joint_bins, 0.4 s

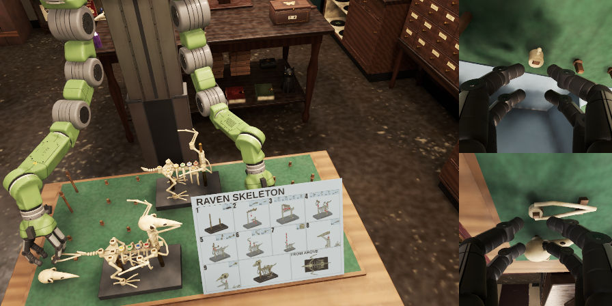R joints 15 11 41 41 161 87 49, 656 -320 59, 37 1 -93, 0 100 1, 26, tips 19 -21 147, 18 21 146, -18 22 146, -18 -21 147. L joints 20 1 29 74 155 90 59, 592 370 61, 45 13 -88, -26 96 0, 26, tips 18 21 146, 18 -21 147, -18 -21 146, -18 21 147. Torso joints 840. Base. Camera 1260 201 979, -73 6 -69, 13 99 -4

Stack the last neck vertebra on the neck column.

128 128 128 128 128 128 128 53 128 128 128 128 128 128 128 128 128 128 128 128 128 129 125 126 130 123 130 53 128 128 128 128 128 128 128 128 128 128 128 128 128 128 128 128
